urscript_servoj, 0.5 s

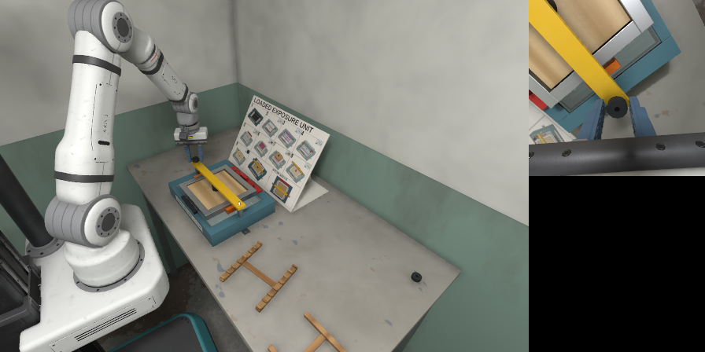R joints -43 28 115 1 37 -21, 408 325 123, 0 1 -100, -89 45 1, 31. Torso joints 531. Base. Camera 164 -589 735, 40 68 -61, 86 -52 -1
servoj([-0.7489, 0.4883, 2.0005, 0.0126, 0.6512, -0.3620])
rq_move(182)
set_torso([0.531])
set_base([0.000, 0.000, 0.0000])

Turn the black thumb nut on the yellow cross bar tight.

servoj([-0.7505, 0.4890, 1.9990, 0.0092, 0.6541, -1.4366])
